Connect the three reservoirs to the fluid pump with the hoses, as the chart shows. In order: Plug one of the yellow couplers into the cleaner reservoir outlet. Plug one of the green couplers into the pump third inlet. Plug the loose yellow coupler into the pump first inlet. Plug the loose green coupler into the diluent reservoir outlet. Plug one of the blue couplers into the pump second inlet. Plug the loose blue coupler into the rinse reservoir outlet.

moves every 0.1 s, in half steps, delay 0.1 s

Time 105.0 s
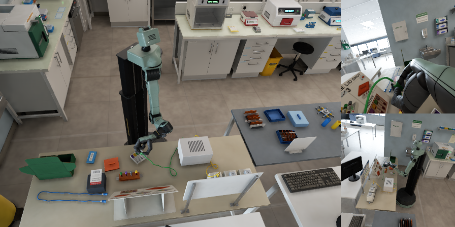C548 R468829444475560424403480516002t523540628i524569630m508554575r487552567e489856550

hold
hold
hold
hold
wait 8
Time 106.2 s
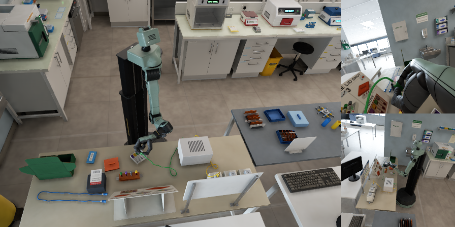C548 R468829444475560424403480516002t523540628i524569630m508554575r487552567e489856550

hold
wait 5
Rt500507497i502492495r500500501
hold
B501500501
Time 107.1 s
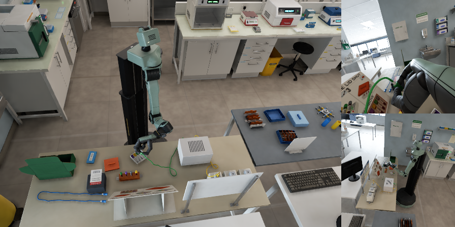C548 R468829444475560424403480516002t523540628i524569630m508554575r487552567e489856550

B504500507
B510500516
R503500500499500502500 B516500525
R507500497 B521501534
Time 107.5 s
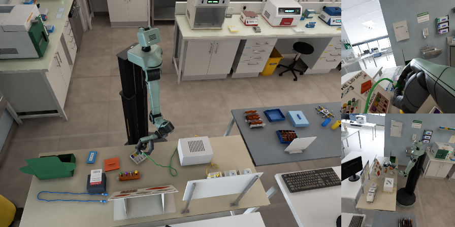C548 R472829443477560423403480514002t522540628i525569630m508554575r487552568e491856550

B526501542
R503500500 B530501547
B534502553
R502500501 B537502559
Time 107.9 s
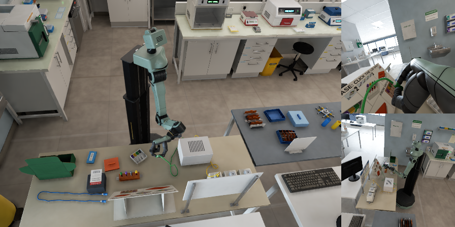C548 R500829439486559421402479502002t522540628i525569630m508554575r487552568e505856548

B539502560
B540502563
B540503564
B540503563
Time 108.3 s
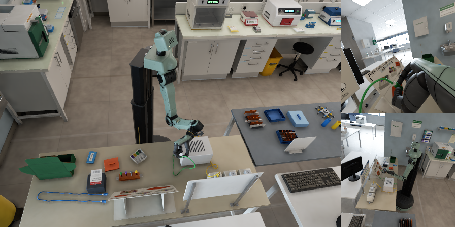C548 R542829440501559419404479483002t522540628i525569630m508554575r487552568e527856548

B539502559
B536502555
B533502553
B530502547
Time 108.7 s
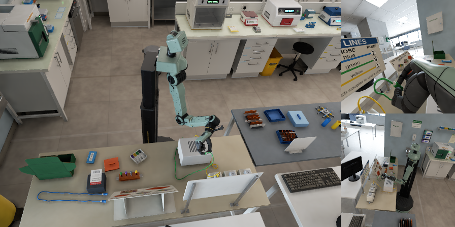C548 R584829449516559421408479466002t522540628i525569630m508554575r487552568e548856552

B526501539
B520501530
B514501523
B509501515
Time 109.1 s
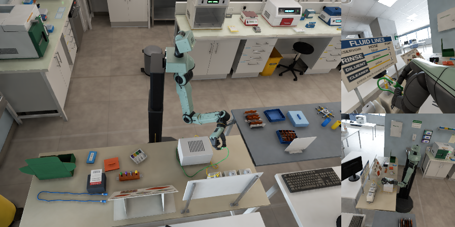C548 R611829459526559424413479454002t522540628i525569630m508554575r487552568e562856557

R494498498
hold
hold
hold
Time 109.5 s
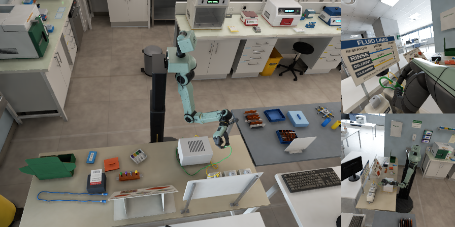C548 R615829461528559424415479452002t522540628i525569630m508554575r487552568e565856558

hold
B500500500
hold
hold
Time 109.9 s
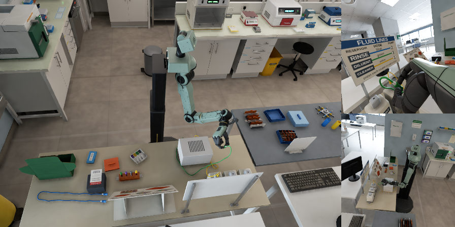C548 R615829461528559424415479452002t522540628i525569630m508554575r487552568e565856558

hold
hold
hold
R501504488496504495500t502507498
R504508478494508488500
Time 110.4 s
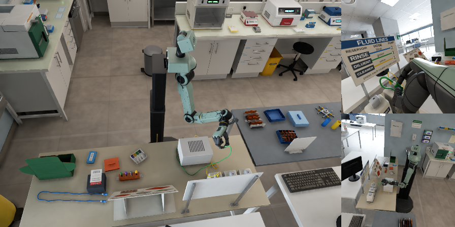C548 R615829461528559425415479452002t522540628i525569630m508554575r487552568e565856558

R505512469490510483500
R507516463487514481500
R506518460487516481500
R506520460487516481500
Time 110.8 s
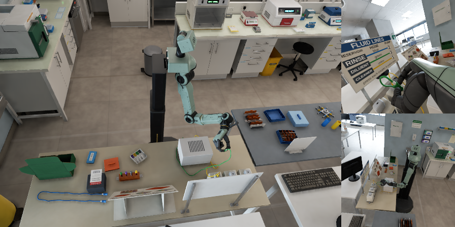C548 R616831454528550418409486461003t523540629i525569630m508554575r487552568e566855556

R506524460484516481500t501509497i501491495
R507526463484516481500t501508497i501492496
R507524466487514483500t501509496i501491495
R507522470488512486500t501508497i501492496
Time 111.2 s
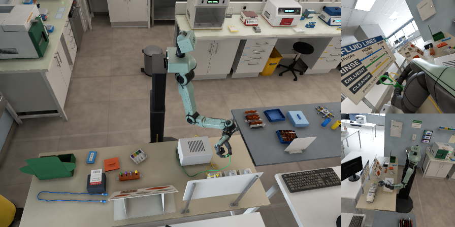C548 R617835445523536410404497474003t523540629i524569630m508554575r487552568e569854553

R504518478490510490500
R502510487495506494500
R502504494
R501502498500500500500
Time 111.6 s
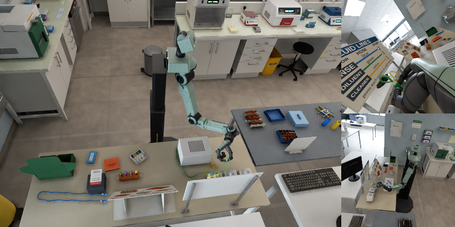C548 R618839440519527406402503481003t523540629i524569630m508554575r487552568e572852550

R500500500
hold
hold
R512504484
R525508466497500500500
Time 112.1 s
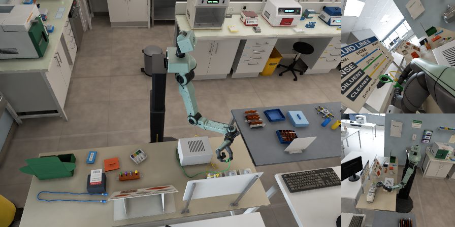C548 R618839439519527406402503481003t523540629i524569630m508554575r487552568e572852550

R532508456
R534510453499498502500t501510495i502490494
R534510453499498502500t501512494i502489493
R532512459497498500500t502514494i503487492
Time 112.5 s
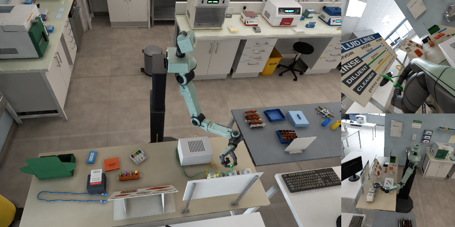C548 R626841429519526405402501481002t523540629i524569630m508554575r487552568e578848544

R526516467t502515493i503486491
R518520476t502517492i504484490
R509522487i503483489
R502520497t501515493i503484491
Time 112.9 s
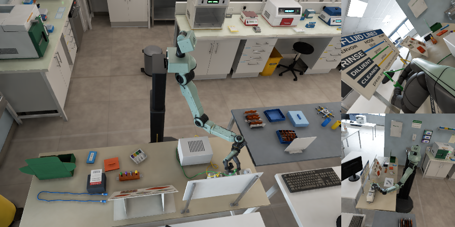C548 R631845422519524405402501481002t523541628i524569630m508554575r487552568e584844538

R499516502t501511495i503488493m500500499r500500499
R500512503500498503500t500507497i501492495
R502508501499498504500
R500506500499500504500
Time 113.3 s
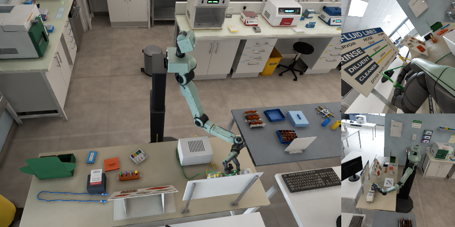C548 R631848422520524405402500480002t523541628i526569630m508554575r487552567e583844538

R500508500t502509496i501490494m500500501
R503508500500500503500t502511495i502488493
R503510500t501513494i502486492
R503512502500500503500t501514494i503485491
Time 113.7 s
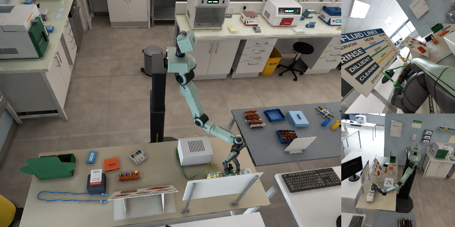C548 R631848422519524405402498480002t524541628i525570630m508554575r487552567e584843538

R503516502500500507500t501516493i503483490r500500501
R504522501499500509500i502482489
R501524498497500510500t501517492
R501530498499500512500t501517491i500483490
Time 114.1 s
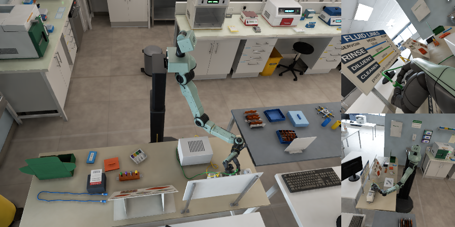C548 R631849422518523404402493480001t524542628i528569630m508554576r487552567e584843538

R501534498501500508500
R501536498501500506500
R504526498
R504520498
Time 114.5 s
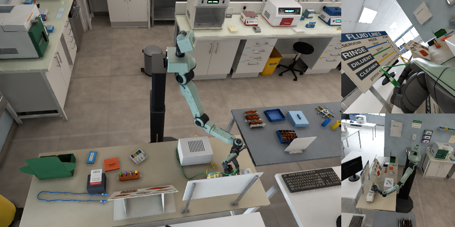C548 R631852422516524404403487480001t526542627i524569630m508554576r487552568e584843538

hold
hold
R501508498t498513494i503486493
R500496500500500500500t497511495i502488494
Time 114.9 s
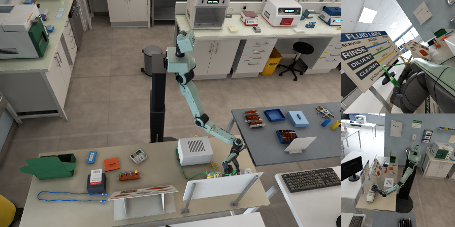C548 R631852423517524404403488480000t527542628i524569630m508554576r487552568e585843538

R499474504500500500500t497510495i502489495
R501458516503498500500t498509495i502490495
R505476538516496499500t499505497i501494497r500500499
R511508560527492500500t500504498i501495498
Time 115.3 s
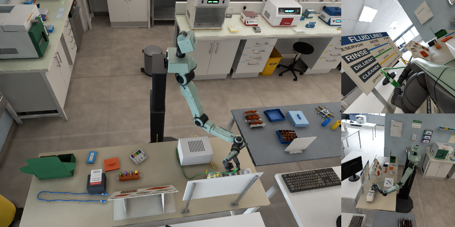C548 R631847425518527405403489479001t524542628i525569630m508554576r487552568e583844539

R514532569532488503500t499503498i500496498
R511548570534486505500t500504498
R509558573534486505500t500505498i501495498
R508562575533484506500t501506497i501494497
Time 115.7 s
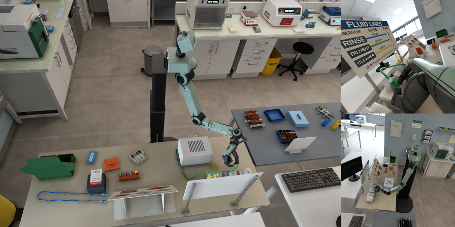C548 R634856441525550417406494468002t523541628i524569630m508554576r487552567e579849547

R506564571533484509500t501507497
R505564568532484511500i501493496
R507560562532484513500
R509558556532484513500t501509496i501492496
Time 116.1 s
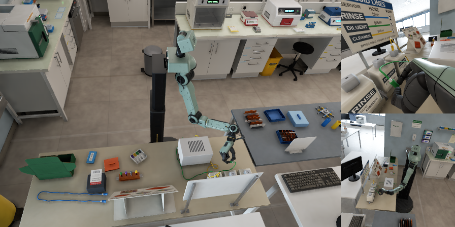C548 R636871457530570435411497455002t523541628i524569630m508554576r487552567e573852554

R510556547531486512500
R508556540528488513500
R506556529520492510500
R504554518513494507500
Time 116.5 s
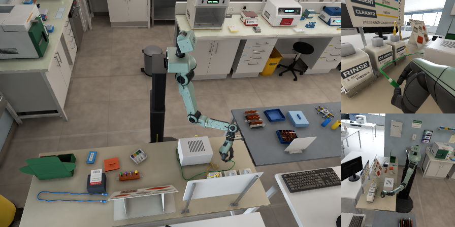C548 R638884468528584454416499446002t523541628i524569630m508554576r487552567e572853556

R501544508
R500530503
R499514502t502507497i501493497
Rt502505498i501496498
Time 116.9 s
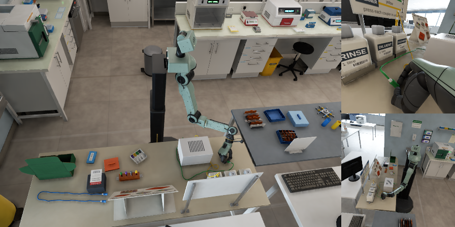C548 R639893470527586458417500445002t523541628i524569630m508554576r487552567e572853556

R500500500t501504499i501497499r500499501
Rm500499501r500499502
Rm500499502
Rt500503499i500497499m500500501
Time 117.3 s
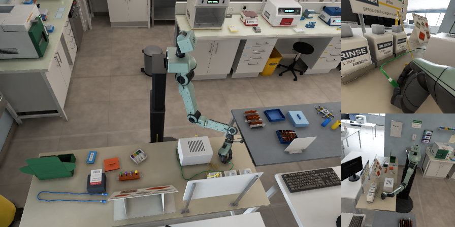C548 R639893470528586458417500445002t524541629i525569631m508554576r487551568e571853556

Rt500501499i500499499m500501500r500500499
Rt500499500i500501500m500501499
hold
Rt500498500i500502500m500500499
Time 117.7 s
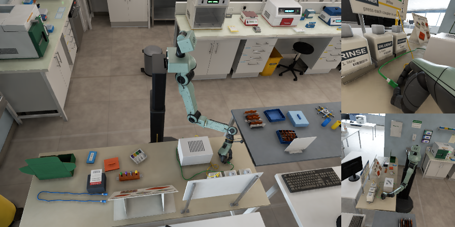C548 R639893470528586458417500445002t524541629i525570630m508554576r487551568e571853556

Rt499496500i499505500m500499503r500499503
Rt499495500i499506500m500498505r500499505
Rt499493501i499508500m500500507r500498507
Rt499496500m500500507r500499507
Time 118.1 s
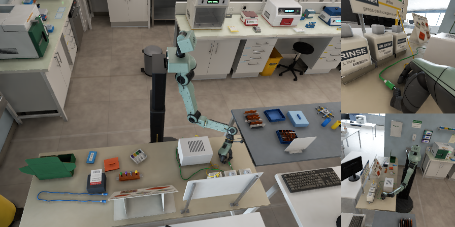C548 R639893470528586458417500445009t523536629i524575631m508553580r487550571e571853556

Rm500500507r500499506
R500496500m500499506r500499504
R500480500500496500500r500500503
R500462500500490500500r500500502
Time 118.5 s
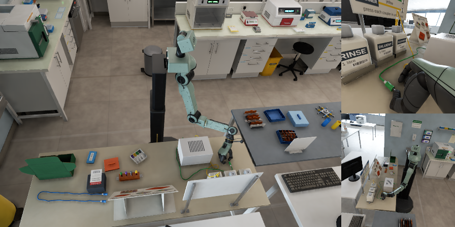C548 R639892470528586458417500444014t523533629i523580631m508553588r487548578e571853556

R500452503502482501500
R503450507503474502500
R503454510505470504500
R503462510504470505500
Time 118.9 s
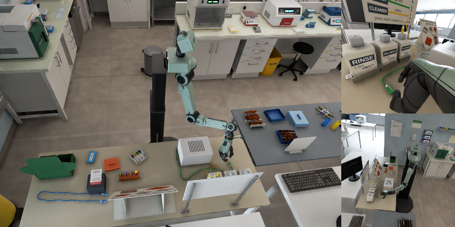C548 R639882472533588465427500432014t522533629i523580631m508552589r487549580e569854557

R504468508503474502500
R505474506503480502500
R504482505502486504500
R502490504502490501500
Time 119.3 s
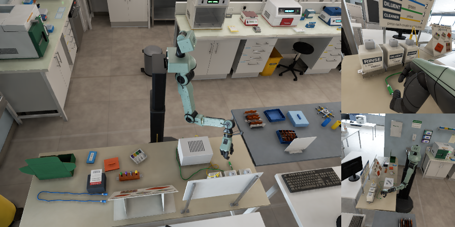C548 R640875474536589474441500420014t522533629i523580631m508552589r487549580e566855558

R500496503
R500498500
hold
hold
hold
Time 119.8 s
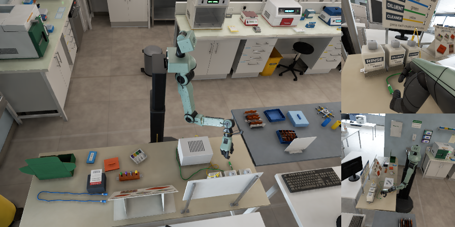C548 R641874474537590475443500418014t522533629i523580631m508552589r487549580e565855558

R500494500
R499482502e499482502
R500468500e499466502
R500464500e499460502
R498470499e499468502
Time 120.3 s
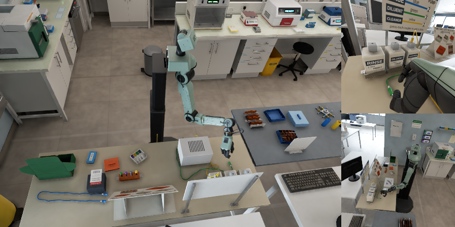C548 R641870474537590475443500418014t522533629i523580631m508552589r487549580e565852558

R500484500e499484502
hold
hold
hold
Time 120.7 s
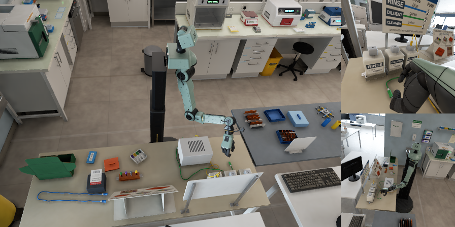C548 R640866474537590475443500418014t522533629i523580631m508552589r487549580e565847558

hold
R498498499499492502500t500501500i500499500
R501498496500482503500t500502499i500498499r500500499
R502498494500474503500t500504499i500496499m500500498r500500497
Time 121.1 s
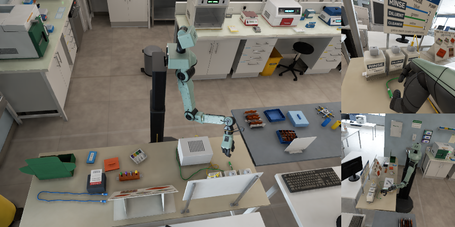C548 R640866474537590477447500415013t522534629i523579631m508552589r487549580e565848558

R501496491500470503500t500501500i500499500m500500501r500499500
R501496491500466503500t500502500i500498500m500500499r500500499
R501496491500464503500t500499501i500501501m500500502r500500502
R501496491500464503500
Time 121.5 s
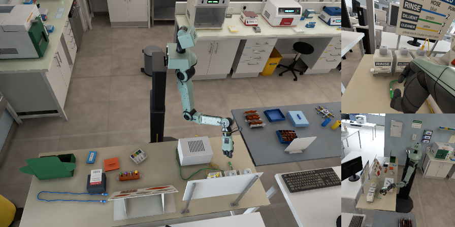C548 R641865472539591487469499405009t523536628i523577630m508552589r487548578e561848558

R503496492500464503500
R503496492500466503500
R503496492500466503500
R504496491500464503500
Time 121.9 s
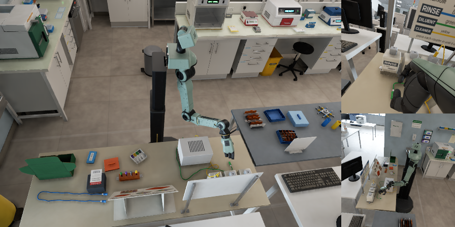C548 R642865471538592498496500400011t522535629i524578631m508552590r487548580e559849557

R503496490500464503500
R501496491499464504500
R503498492499464504500
R503498492501466506500
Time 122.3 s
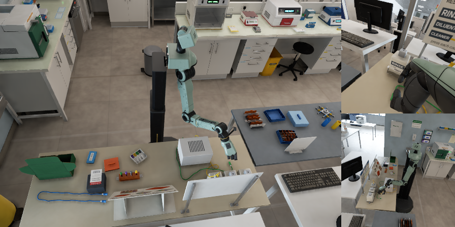C548 R642864470534594508524500403011t522535629i524578631m508552590r487548580e559848553

R503496492501466506500
R503496492499464504500
R503498492499464504500
R502498494499466504500
